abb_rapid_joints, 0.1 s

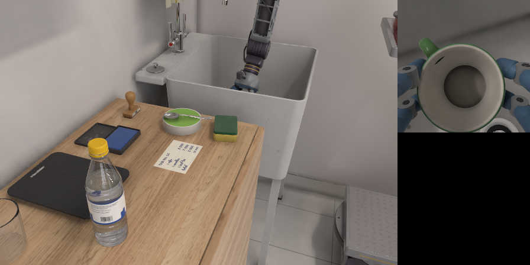R joints 7 81 93 -94 -33 105, 691 70 707, 11 53 -84, 96 -27 -4, 65, tips 18 -43 146, 18 38 142, -18 40 143, -18 -43 143. Torso joints 581. Base. Camera 440 1254 1359, 28 -80 -53, -94 -34 2
MoveAbsJ [7.2,81.3,92.7,-94.4,-33.0,105.4], vmax, fine, tool0;
g_MoveTo 65.4;
Set_thumb [18.3,-43.2,146.2];
Set_index [18.4,38.2,141.8];
Set_middle [-18.4,40.0,142.6];
Set_ring [-18.4,-43.3,143.0];
Set_torso [581.4];
Set_base [0.0,0.0,0.0];

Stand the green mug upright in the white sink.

MoveAbsJ [7.2,87.2,86.9,-94.4,-32.7,105.3], vmax, fine, tool0;
g_MoveTo 50.4;
Set_thumb [18.2,-30.1,144.9];
Set_index [18.4,17.9,136.8];
Set_middle [-18.4,17.7,137.1];
Set_ring [-18.4,-16.5,137.1];
